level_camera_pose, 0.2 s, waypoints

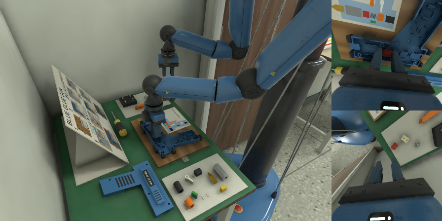R 7 541 946, 0 100 0, -99 0 -10, 27. L -49 612 631, 0 100 0, 47 0 -88, 29. Base. Camera 1432, -1 62 78, 100 1 0
R502635486500600500401500490027 L488653408500600500547500412029 B500500500

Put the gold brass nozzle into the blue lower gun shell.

L488648407
